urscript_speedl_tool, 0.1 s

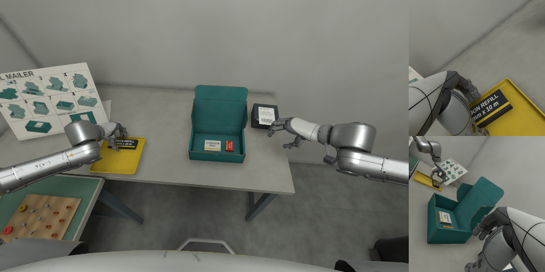R 287 555 393, -25 94 23, -69 -34 64, 54, tips 13 16 134, 25 86 135, 7 86 135, -11 86 132. L -384 665 459, 0 100 0, -5 0 -100, 61, tips 12 -13 134, 25 -89 136, 7 -89 135, -11 -43 71. Base. Head 3 53. Camera 708, 0 80 59, 100 0 0

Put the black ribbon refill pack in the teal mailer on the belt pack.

speedl(in_tool([0.000, 0.000, 0.000, 0.00, 0.00, 0.00]), a=5) # right
rq_move(123) # right
set_thumb([0.000, 0.000, 0.000]) # right
set_index([0.000, 0.000, 0.000]) # right
set_middle([0.000, 0.000, 0.000]) # right
set_ring([0.000, 0.000, 0.000]) # right
speedl(in_tool([0.003, 0.005, 0.049, 0.00, 0.00, 0.00]), a=5) # left
rq_move(105) # left
set_thumb([0.000, 0.000, 0.000]) # left
set_index([0.000, 0.000, 0.000]) # left
set_middle([0.000, 0.000, 0.000]) # left
set_ring([0.000, 0.000, 0.000]) # left
set_base([0.000, 0.000, 0.00])
set_head([0.00, 0.00])
